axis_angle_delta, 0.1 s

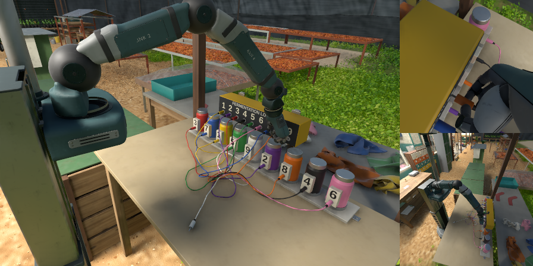R 714 -81 1073, 23 57 -79, 9 -82 -56, 0, tips 16 36 104, 19 58 108, 5 40 64. Base. Camera 6 -672 1540, 46 76 -46, 85 -52 0

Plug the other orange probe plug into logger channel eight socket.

position: 1.0 0.2 0.1; thumb: 0.4 1.8 -1.0; index: 0.4 -2.0 -1.4; middle: 0.0 0.0 0.0
base: 0.0 0.0 0.0
